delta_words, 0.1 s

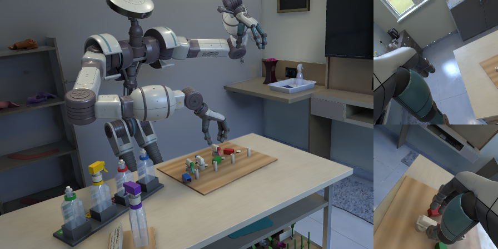R 79 566 1478, 0 100 1, 89 0 46, 36, tips 21 30 153, 34 86 155, 9 86 155. L 300 188 1769, 0 100 0, -68 0 73, 119, tips 21 14 152, 30 -130 154, 6 -130 154. Base. Camera 656, -3 31 95, 100 9 0

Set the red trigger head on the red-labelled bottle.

R down 7 close 3t500502500i500498500m500497500 L right 0 B500500500
